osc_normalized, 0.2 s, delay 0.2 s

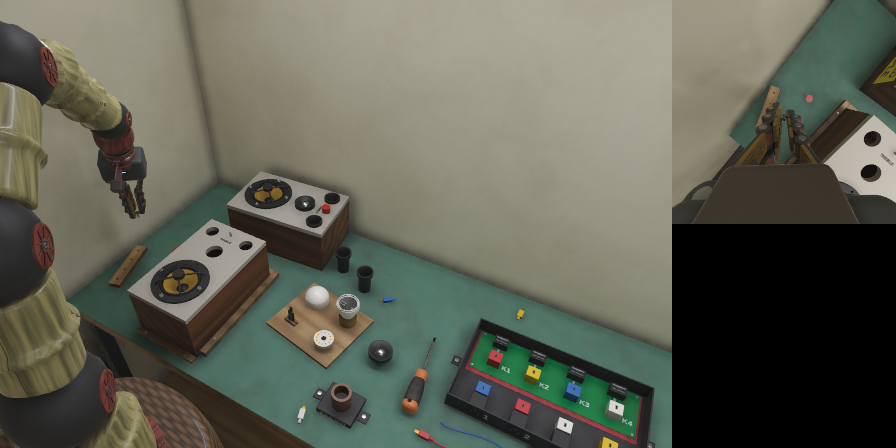R 452 482 192, 10 22 -97, 75 -66 -7, 8. Base. Camera -30 -477 954, 61 45 -65, 59 -81 0

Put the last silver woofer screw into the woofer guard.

[-0.015, -0.226, 0.009, -0.108, -0.173, 0.524, 1.00, 0.000, 0.000, 0.000]
